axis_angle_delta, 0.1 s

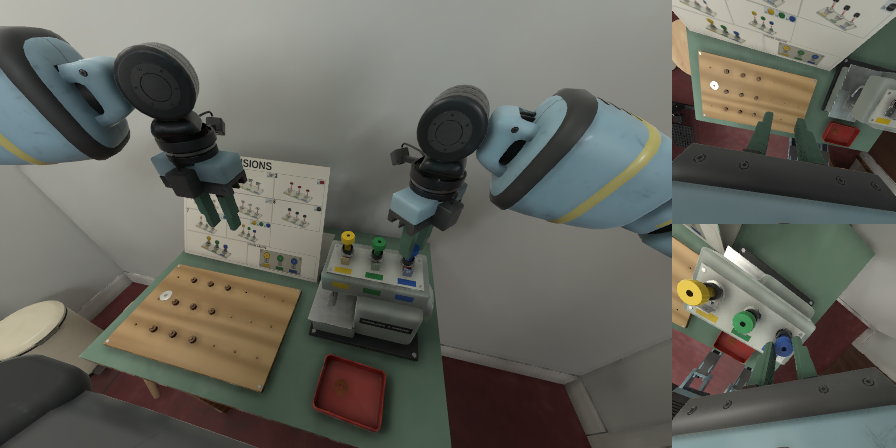R 498 -51 213, 0 0 -100, 75 -66 0, 24. L 450 280 250, 0 0 -100, 0 -100 0, 31. Base. Head 13 41. Camera 203 19 506, 73 17 -66, 23 -97 0

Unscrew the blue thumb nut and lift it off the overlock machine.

right position: 0.0 0.0 0.0; rotation: 0.00 0.00 -1.00 3.5; gripper: 3.4
base: 0.0 0.0 0.0
head: -0.1 0.0
